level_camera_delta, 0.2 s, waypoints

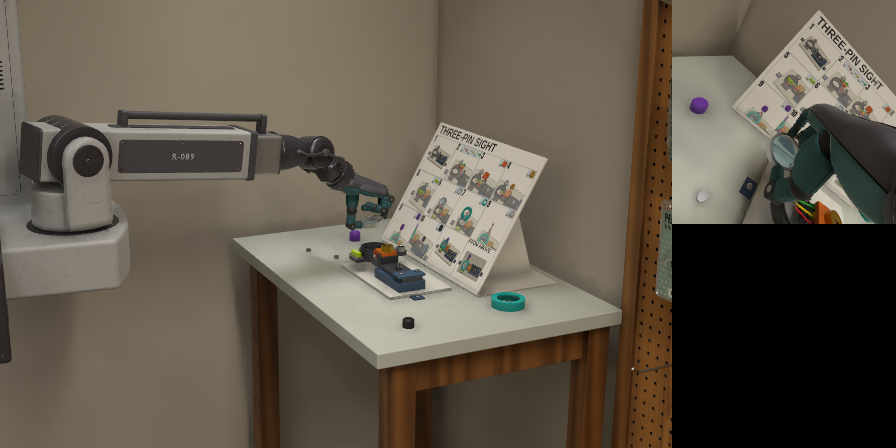R 76 652 2271, 17 98 8, 87 -19 46, 23, tips 17 18 106, 16 79 106, 7 32 69, -7 29 64, -17 31 57. Base. Camera 733, 0 28 96, 100 0 0

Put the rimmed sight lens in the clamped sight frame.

R504503455485505508484t500505499i501495499m500500500r500500499l500500501 B500500500
